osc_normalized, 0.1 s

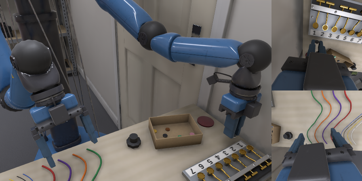R 559 -114 83, 41 9 -91, 2 -100 -9, 94. L 731 286 51, 3 0 -100, -13 -99 0, 14. Camera 916 -186 443, -70 50 -52, 58 81 0

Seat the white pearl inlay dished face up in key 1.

[0.000, 0.000, 0.000, 0.000, 0.000, 0.000, -1.00, 0.080, 0.014, 0.004, -0.015, -0.070, 0.000, 0.75]
